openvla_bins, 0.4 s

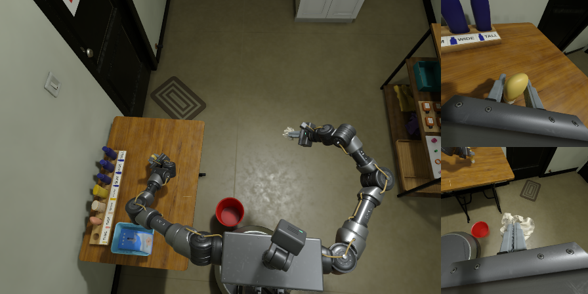R 357 -63 1434, -58 -5 81, 23 -97 11, 2. L -406 67 1702, -61 -27 74, 64 -73 26, 37. Base. Camera 2344, -5 -37 -93

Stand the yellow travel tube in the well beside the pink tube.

128 128 128 128 128 128 1 121 131 102 127 127 125 83 128 128 128
